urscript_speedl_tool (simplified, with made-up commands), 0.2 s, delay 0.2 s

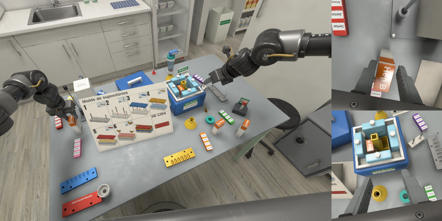R 216 468 548, -26 81 52, 90 0 44, 50. L -511 658 466, -3 99 11, 97 0 25, 35. Base. Head -6 52. Camera 772, 0 79 62, 100 0 0

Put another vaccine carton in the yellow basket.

right: speedl(in_tool([0.000, 0.000, 0.000, 0.00, 0.00, 0.00]), a=5)
right: rq_move(138)
left: speedl(in_tool([-0.003, -0.004, 0.001, 0.00, 0.00, 0.00]), a=5)
left: rq_move(181)
set_base([0.000, 0.000, 0.00])
set_head([0.00, 0.00])
